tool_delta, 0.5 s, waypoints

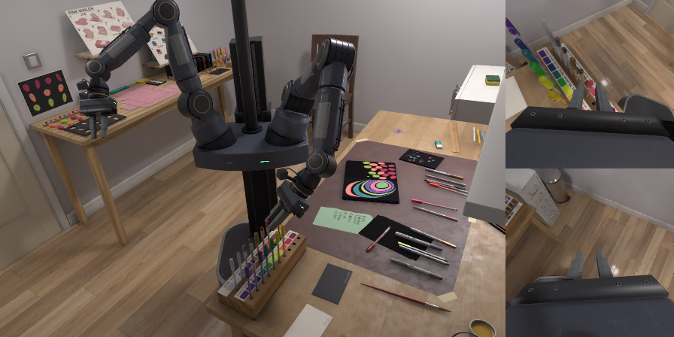R -568 473 1095, -2 80 -60, -100 0 4, 24. L -11 672 808, -68 71 -18, -26 0 96, 20. Base. Camera 820, -5 51 86, 100 10 0

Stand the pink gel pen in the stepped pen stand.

R500500500500500500500 L495504436500491504500 B500500500
